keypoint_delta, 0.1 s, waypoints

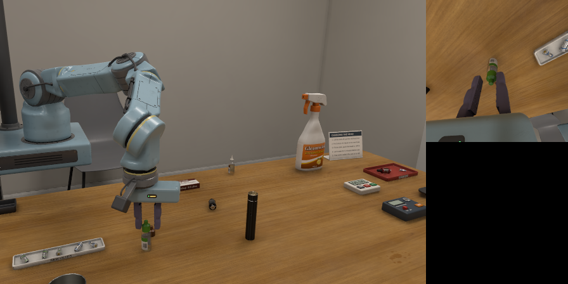R -135 367 655, 0 100 0, -100 0 -3, 26. Camera 431, 1 28 96, 100 -3 0

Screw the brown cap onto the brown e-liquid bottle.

R499487494494499524506499481
